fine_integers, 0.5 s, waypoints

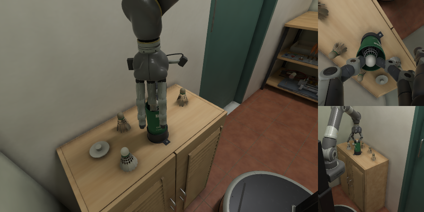R 629 180 176, 0 0 -100, -50 87 0, 20, tips 0 -24 175, 30 101 174, 0 20 177, -30 101 174. Camera 375 523 515, 43 -63 -65, -85 -53 -6
62934,17964,17603,-8121,30328,-9,2001,0,-2374,17516,3034,10089,17417,0,1957,17706,-3034,10092,17414

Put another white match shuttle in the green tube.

62925,17999,17628,-8126,30323,-4,2498,0,-2679,17522,3034,10080,17424,0,2281,17736,-3034,10082,17422
